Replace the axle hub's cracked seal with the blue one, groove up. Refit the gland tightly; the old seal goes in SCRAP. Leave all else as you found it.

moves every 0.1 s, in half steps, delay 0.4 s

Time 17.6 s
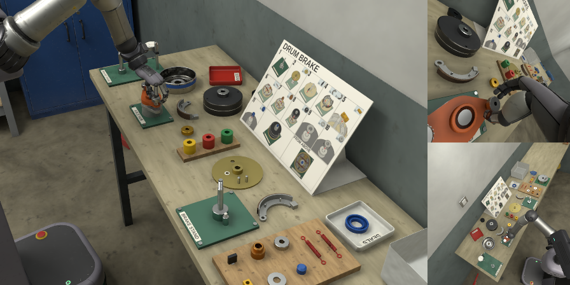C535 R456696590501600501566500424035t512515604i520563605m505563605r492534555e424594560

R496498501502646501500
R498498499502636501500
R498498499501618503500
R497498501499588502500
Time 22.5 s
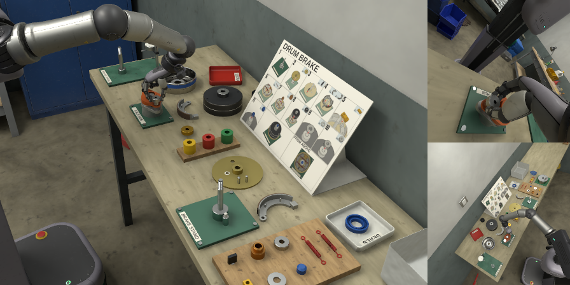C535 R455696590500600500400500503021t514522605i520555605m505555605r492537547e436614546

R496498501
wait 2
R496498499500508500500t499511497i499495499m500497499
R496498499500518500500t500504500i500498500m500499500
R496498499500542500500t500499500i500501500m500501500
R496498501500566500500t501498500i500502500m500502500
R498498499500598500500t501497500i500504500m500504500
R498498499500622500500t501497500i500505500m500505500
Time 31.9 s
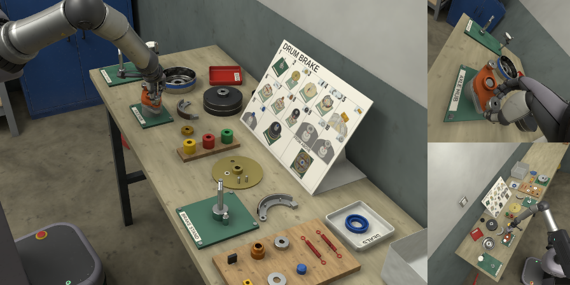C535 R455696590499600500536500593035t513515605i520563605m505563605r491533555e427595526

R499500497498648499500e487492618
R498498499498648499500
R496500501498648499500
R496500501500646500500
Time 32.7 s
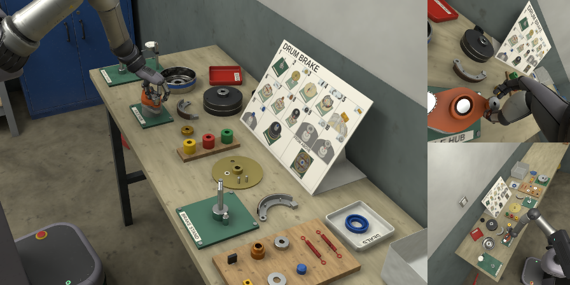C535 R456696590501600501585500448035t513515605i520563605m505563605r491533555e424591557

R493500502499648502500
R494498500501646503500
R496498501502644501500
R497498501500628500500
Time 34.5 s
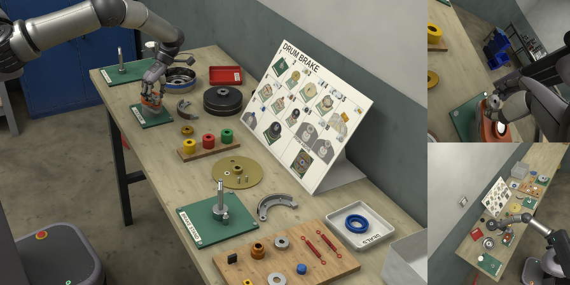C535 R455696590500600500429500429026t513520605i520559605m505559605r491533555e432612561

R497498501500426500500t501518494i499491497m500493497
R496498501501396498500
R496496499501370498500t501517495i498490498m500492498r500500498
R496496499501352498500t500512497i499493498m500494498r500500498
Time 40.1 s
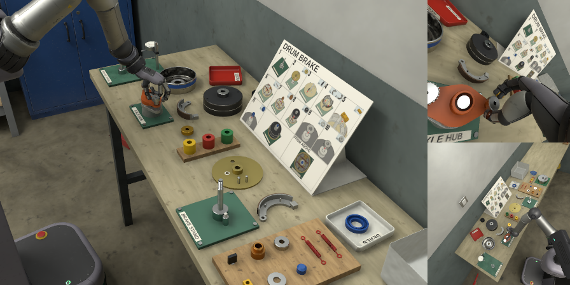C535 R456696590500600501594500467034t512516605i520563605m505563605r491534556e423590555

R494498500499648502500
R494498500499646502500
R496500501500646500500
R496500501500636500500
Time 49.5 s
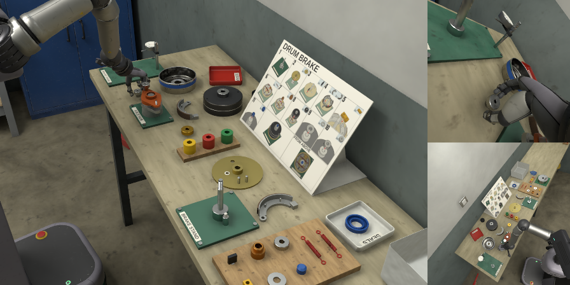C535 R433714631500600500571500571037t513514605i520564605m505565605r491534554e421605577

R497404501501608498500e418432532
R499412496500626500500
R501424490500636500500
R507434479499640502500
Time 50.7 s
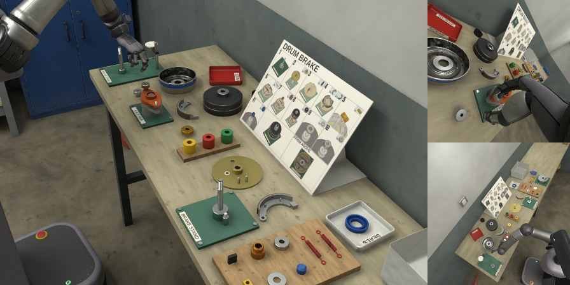C535 R437686624500600501570501428038t513514605i520564605m505565605r491534555e410595583

R508510484500530500500
hold
hold
hold
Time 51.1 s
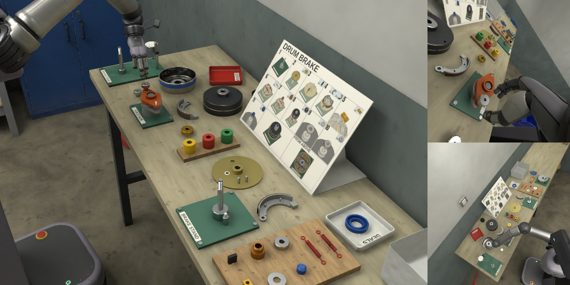C535 R443686615500600500515500401038t513514605i520564605m505565605r491534555e415601581

hold
R498508499501514498500t500501500i500499500m500499500
R498518499501534498500
R498532499500566500500
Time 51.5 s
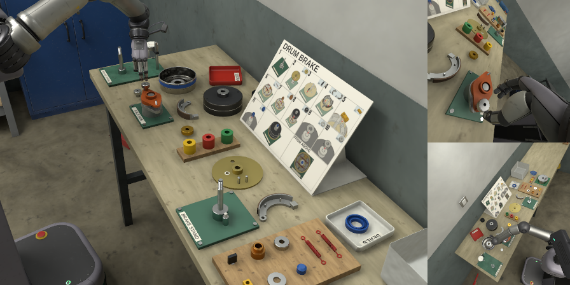C535 R444687613500600500506500400038t513514605i520564605m505565605r491534555e416602581

R498542499500588500500e541572490
R498542499500588500500e546576481
R498536499500572500500
R499522497500544500500
hold
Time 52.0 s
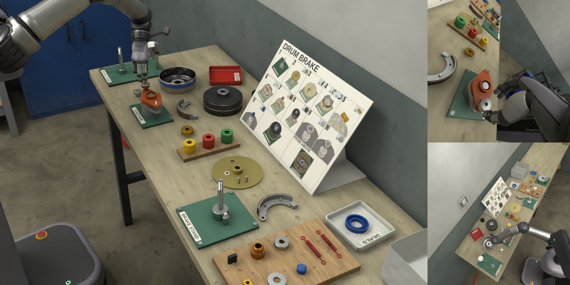C535 R444691613500600500484500401036t513515605i520563605m505564605r491534555e419608581

hold
hold
hold
R499498502500498500500t500504500i500496500m500496500
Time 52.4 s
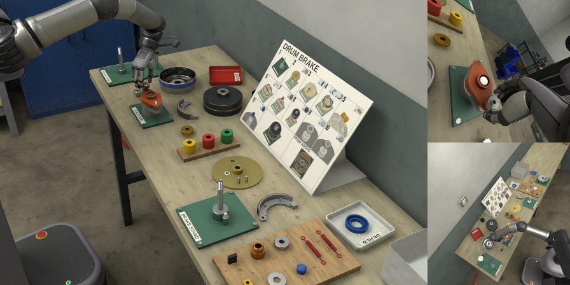C535 R444696613500600500449500414036t513515605i520563605m505564605r491534555e424616579

R497498501500496500500t500506500i500495500m500495500
R497498501500492500500t500509498m500496499r500500499
R497500501500488500500t500502500m500497500r500501500
R498498499500480500500t500503500i500496500m500496500r500500501
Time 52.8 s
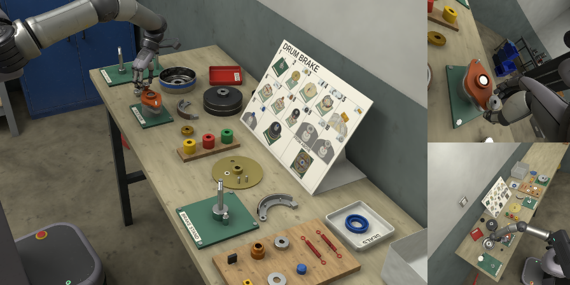C535 R444697613500600500448500415034t513515605i520562605m505563605r491534555e424616579

R498498499500470500500t500498500i500496500r500500501
R498498499500448500500t500501500i500499500m500499500
R497498501500426500500t501515496i499494498m500495498r500500498
R497498501500396500500t502526491i498488496m499489495
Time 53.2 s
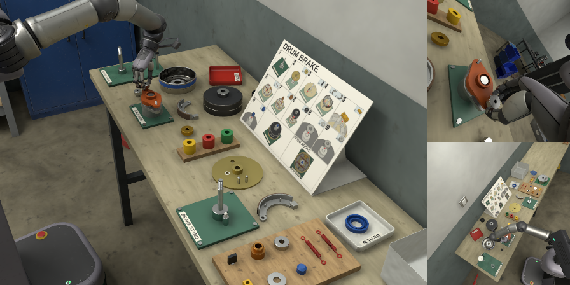C535 R444697613500600500453500412025t513521604i520558605m505558605r491534555e424616579

R498498499501370498500t503531487i498485495m499485494r500500497
R498498499501352498500t503529488
R498498499499344497500t503529487i498483494m500485493r500500498e476424484
R500498500498344499500m501485494r500500498
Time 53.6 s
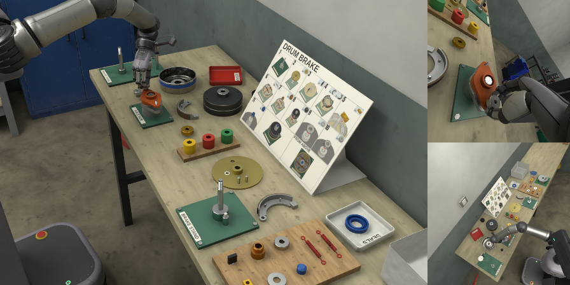C535 R444697613500600500486500401020t513523604i520556605m505556605r491534554e422612580

R500496500498342499500t502530487i498484495r500500498
R500496500498344499500
R500498500500342500500r500500498
R500498500500344500500t503530487i499486495m499486494r500501498
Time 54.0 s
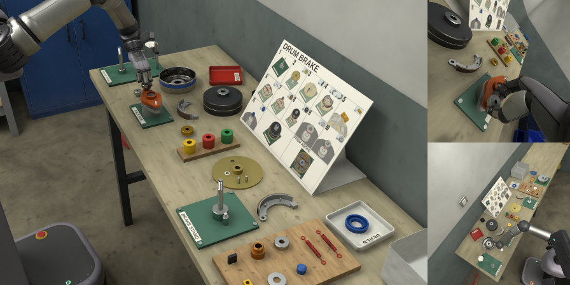C535 R444697613500600500572500431019t513524604i519556605m505555605r492534551e418601578

R500498500500342500500t502528489i499488496m499487495r500501498
R499498502500344500500t502526490i498489496m499488495r500501498
R499498502500342500500t502524491i498490497m500489496e551510384
R499498502500342500500t502522492m500490496r500501499
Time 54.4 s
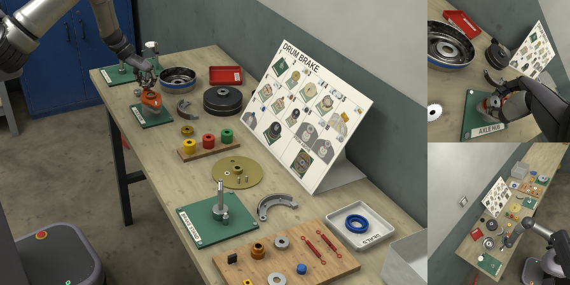C535 R444696613500600500600500501019t513523604i520555605m505555605r492534549e418591569

R499498502500342500500i499491497r500501499
R499498502501344498500
R499498502501344498500e544568443
R502498501501344498500t503526490i498490497m501489495
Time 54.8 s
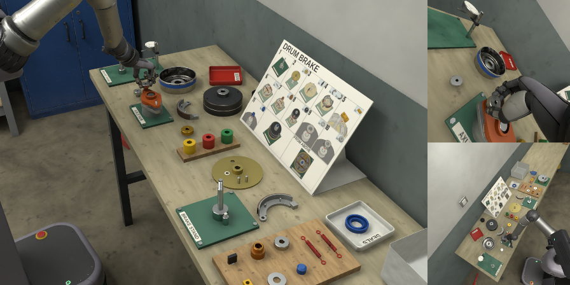C535 R444696613499600500564500577019t512523604i520555605m504555605r491535547e424591553

R502498501500342500500t504529488i498489496m501488494
R502498501500342500500t504530487i498488496m500487494
R501498503500344500500t504531487
R499498502500344500500t504531486i498487495
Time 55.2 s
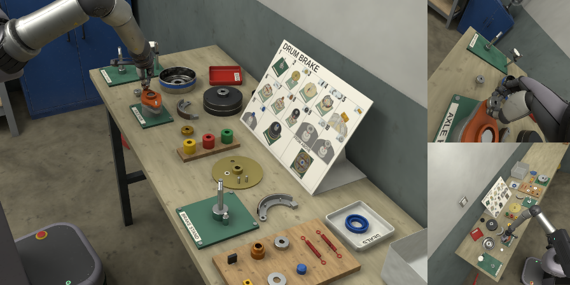C535 R443696613500600500482500598019t512522604i520554605m504555605r491536547e431600542

R499498502499348502500t503531486m500486494
R499498504499366502500
R497498503499390502500i498486495
R497498503499430502500
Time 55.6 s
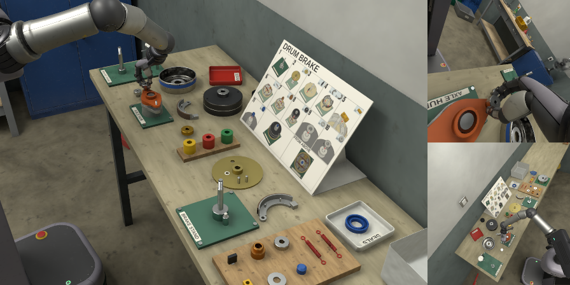C535 R444696613501600500412501548019t513523604i520555605m504555605r491536547e435611551

hold
R497498503500488500500
hold
hold
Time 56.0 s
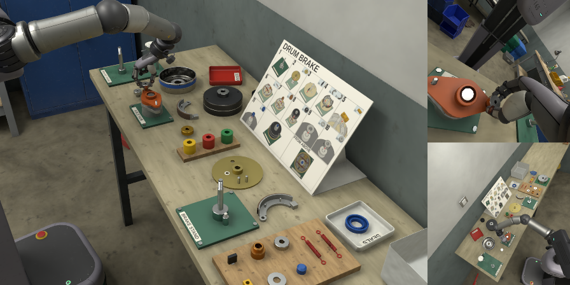C535 R444696613500600500401500484019t513523604i519555605m504555605r491536547e432618565

hold
R497498503500508500500t500516495i499492498m501493497
R497498503500520500500t499500500i500499500m500499500
R497498501500542500500t500498500i500501500m500501500
R497498501500566500500t500498500i500503500m499502500
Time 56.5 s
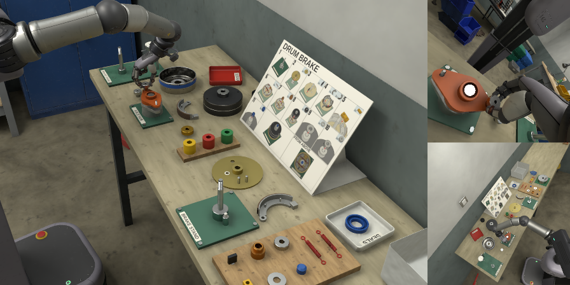C535 R444696613500600500402500478019t513524604i519555605m504555605r491536547e432619566

R497498501501596498500t500498500i500504500m500504500
R498498499501622498500t500494500i500506500m500506500r500499502
R498498499500638500500m501505500r500499504
R496496499502646501500t500497500i500502500m501503500r500499504
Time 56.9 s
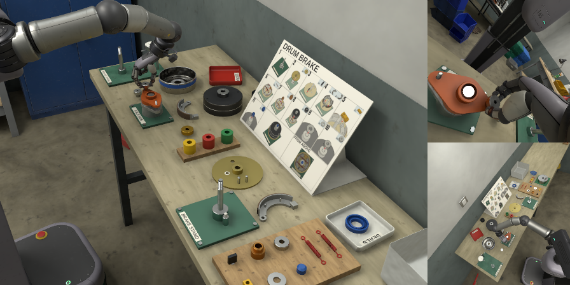C535 R444696613500600500400500491023t513521604i520557605m504556605r491536547e433618563

R497496501502648501500r500499505e488436422
R497496501502648501500m501501500r500499504
R497498501502648501500r500499504
R497498501502648501500
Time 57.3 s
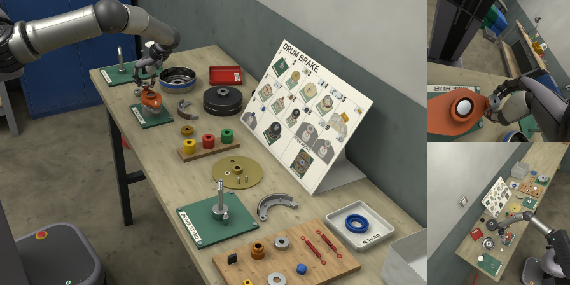C535 R444696613501600499416501554034t513516604i520563605m504562605r492535550e435610548

R500498500500648500500
R501498498501648498500e454434569
R503498499499648497500e450446593
R501498498499648497500
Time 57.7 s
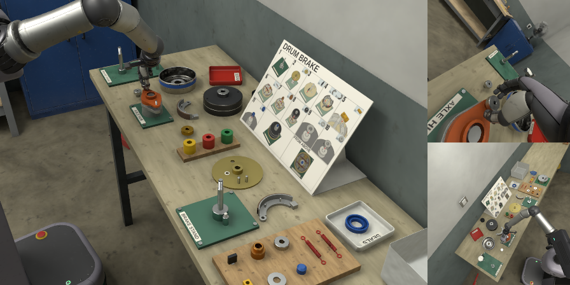C535 R444696613500600500482500598035t513515604i520563605m505563605r492534555e431599542

R501500496499648497500
R501500498499648497500e436488618
R500500500499648497500
R497500501500646500500
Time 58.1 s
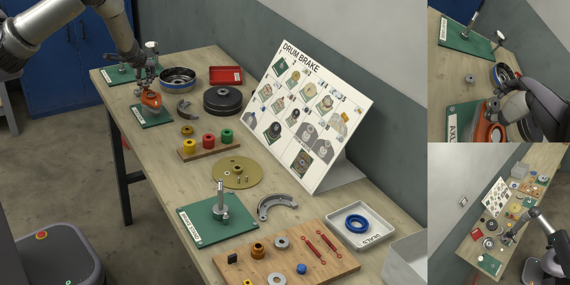C535 R444696614499600501560500580035t513515604i520563605m505563605r492534555e423590555

R493500502500646500500
R492500499499648502500
R492500499499648502500
R494500500499648502500
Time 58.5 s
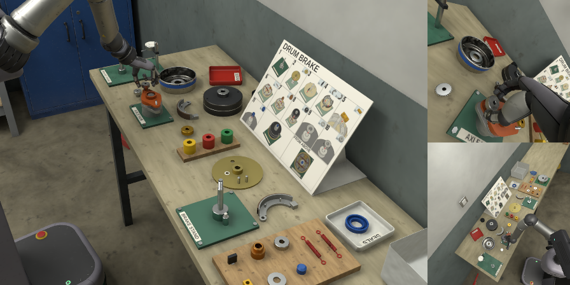C535 R445696613501600500599499511035t513515604i520563605m505563605r492534555e415589572

R494500500499646502500
R494500500499646502500
R494500500499646502500
R496498499500644500500
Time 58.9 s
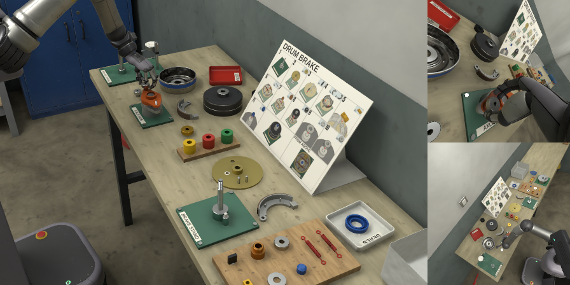C535 R444696613501600501576500435035t513515604i520563605m505563605r492534555e415598579

R498498499500628500500
R498498499500606500500e532548479
R498498499500570500500
hold
